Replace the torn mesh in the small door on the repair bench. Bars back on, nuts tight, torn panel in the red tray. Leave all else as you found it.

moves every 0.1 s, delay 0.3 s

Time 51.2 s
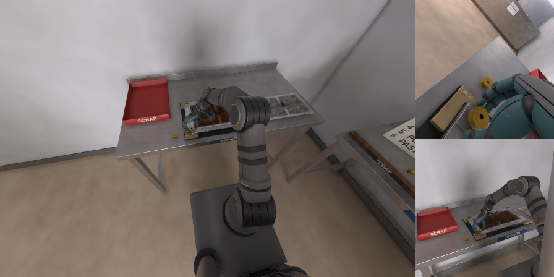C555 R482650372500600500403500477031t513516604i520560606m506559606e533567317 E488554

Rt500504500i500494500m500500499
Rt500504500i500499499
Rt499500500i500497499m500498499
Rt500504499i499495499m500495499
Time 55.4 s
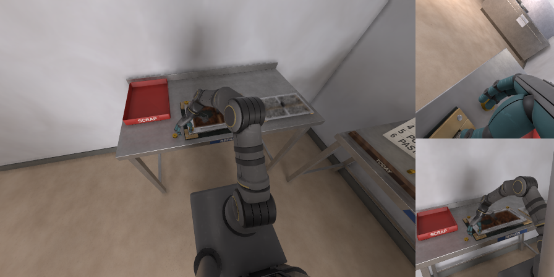C555 R476650367501600500406500466045t517513605i520570605m505570605e530567317 E488554

Rt497499499
R504500503
Rt500501500
hold
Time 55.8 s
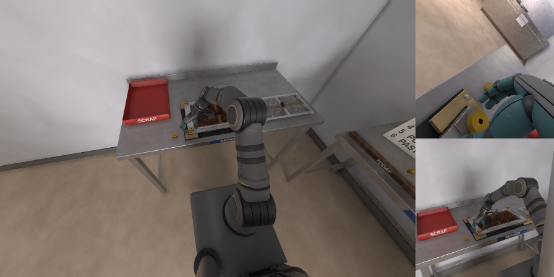C555 R482650372500600499406500466050t513508604i520570605m505570605e532569319 E488554

hold
R501500500500507500500t500506500i500495500m500495500
R501500500500512500500t500505500
R501499500500512500500t500505500i500495500m500495500
Rt500504500i500495500m500495500
R500499501500503500500t500504500i500495500m500495500
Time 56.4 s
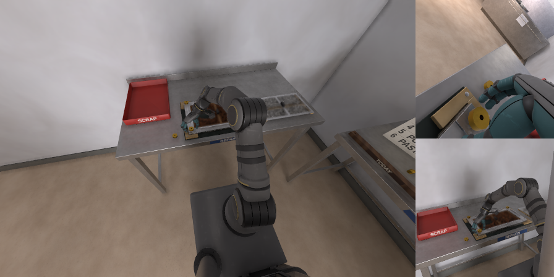C555 R482650372501600500405500468045t513511604i520568605m505568605e532568318 E488554

Rt500504500i500495500m500495500
R500500500t500504500i500495500m500495500
Rt500504500i500495500m500495500
Rt500504500i500494500m500495500
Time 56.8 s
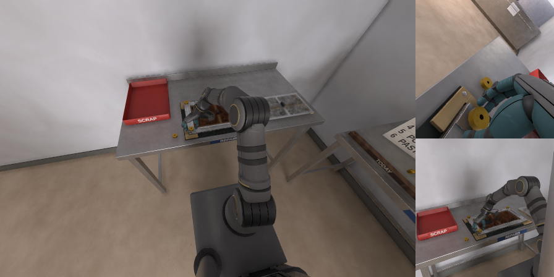C555 R482650373501600500403501477034t513516604i520562605m505562605e532567317 E488554

Rt500504500i500494500m500495500
Rt500504500i500494500m501500500
Rt500502500i500498500m500499500
Rt500506499i499497499m500497499
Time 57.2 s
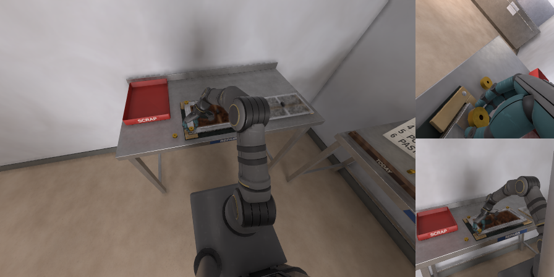C555 R482650372501600500403500477024t513520605i520556606m505557605e532567317 E488554

R501500501500496500500t501511497i499495498m499494498
R501500501500477501500t501508498i499495498m500495498
R501499501500459501500
R501498500500460500500
